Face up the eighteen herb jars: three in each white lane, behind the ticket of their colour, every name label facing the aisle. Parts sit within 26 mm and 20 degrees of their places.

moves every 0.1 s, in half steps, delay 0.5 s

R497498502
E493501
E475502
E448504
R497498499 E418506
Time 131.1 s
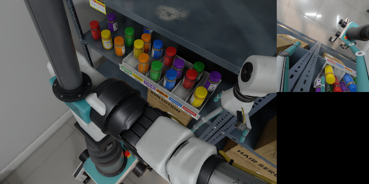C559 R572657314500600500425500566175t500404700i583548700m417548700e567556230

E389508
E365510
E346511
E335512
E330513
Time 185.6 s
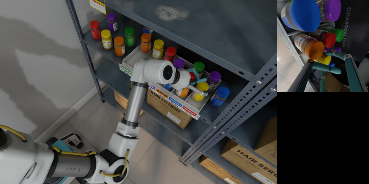C559 R568673364567569526572430500066t500554654i517509700m461522700e477667278

R496484502
hold
hold
hold
R495486485500498500500
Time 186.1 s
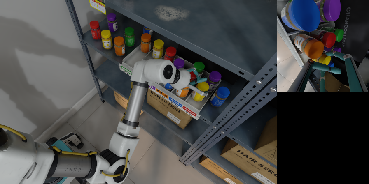C559 R568671364567569526572430500065t500554654i516509700m460522700e478666278

R490478469500494500500
R481468453500488500500
R471466446500484500500
R457464446500480500500
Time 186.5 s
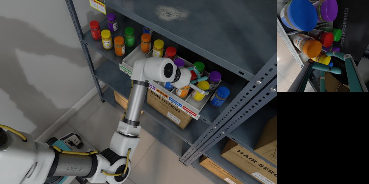C559 R568670364567569526572430500065t500554654i516509700m460522700e479666279

R444466451500478500500
R428468463500474500500e489502430
R415474474500474500500
R402480488500472500500
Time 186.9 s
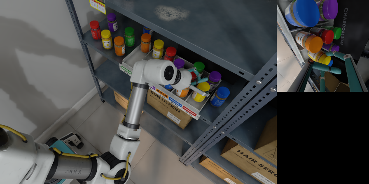C559 R566667359566569529572430503065t500554654i516509700m460522700e479667272

R393484504500470500500
R386486520500468500500
R384488534497468500500
R383492547499468501500
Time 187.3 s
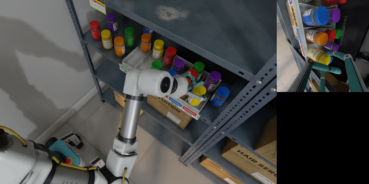C559 R556662352561569538571430513065t500554654i516509700m460522700e476667260

R385492560500466500500
R389496569500466500500
R397496579500466500500
R406498587500466500500
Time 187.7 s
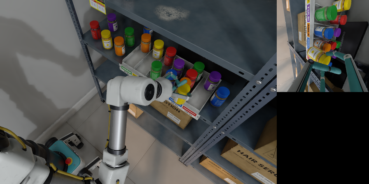C559 R537660354554569548567430525065t500554654i516509700m460522700e472669255

R417502592500466500500
R436504596501466501500
R453506598501468501500
R474510599501468501500
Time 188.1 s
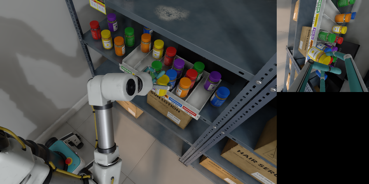C559 R517659365543569558561430538065t500554654i516509700m460522700e471671259

R492514597500470500500
R518520590500472500500
R534524584500474500500
R547530573501476501500
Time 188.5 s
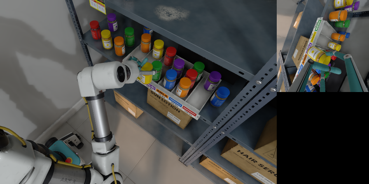C559 R503660382531570565552431550065t500554654i516509700m460521700e473671269

R552532565503478500500
R549532553501482499500
R540530542501486499500
R525522529501490499500
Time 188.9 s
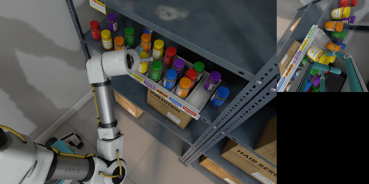C559 R503663399519570569543431558065t500554654i516509700m460521700e477668278

R512516517
hold
hold
hold
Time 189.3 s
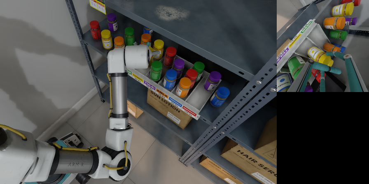C559 R511669410510570571535431563065t500554654i516509700m460521700e481664283

Ri506504500m489506500
Ri506503499
Rm489506500
Ri507503500m491506500
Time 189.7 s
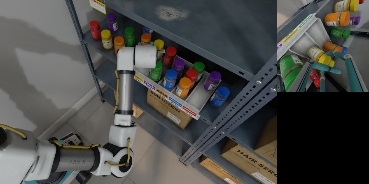C559 R514672413507569572533430564065t500554654i516509700m460522700e481664284

R497498500i504502500m496503500
Rm499502500
Rm502500500
hold
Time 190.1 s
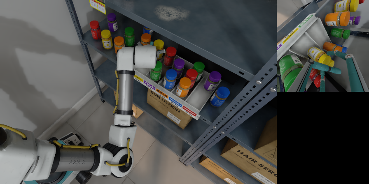C559 R514672413508569572533430564077t500554654i521512700m450527700e481664284

hold
R495482509506496500500
R494468521511492500500
R489462541517486499500
R484468556518482498500
R480482569517478499500
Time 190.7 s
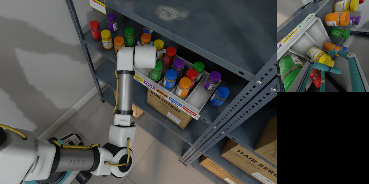C559 R514673413508569572533430564083t500554654i525514700m447530700e481664284

R480494574514478499500
R481500570508480500500
R484500559503484500500
R487498537500488500500
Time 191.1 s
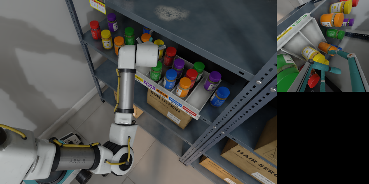C559 R512667419503563577528425560082t500554654i525514700m447530700e481663287

hold
hold
hold
R497516503
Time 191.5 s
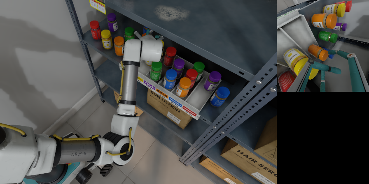C559 R509667432493559581521422559082t500554654i525514700m447530700e482660295

R497532509501502499500
R496538510
R495528509
R496514504
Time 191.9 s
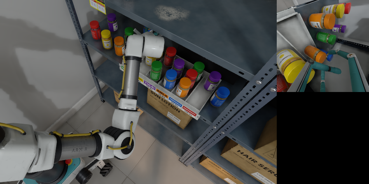C559 R508667434491559580519422559082t500554654i525514700m447530700e482659297

R496506502
hold
hold
hold
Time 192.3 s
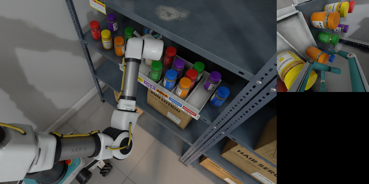C559 R508672435491558581519422559082t500554654i525514700m447530700e481661297

Ri494497501m509495500
Rm511494500
Ri494496500m511494500
Ri493495499m511494499
Rm510494499
Ri494497499m510494499
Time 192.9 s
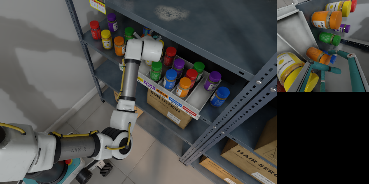C559 R508673436492558581519422559082t500554654i525514700m448530700e480661297

Ri491497499m511494499
Ri489499498
Ri487500497m511494498
Ri486500496
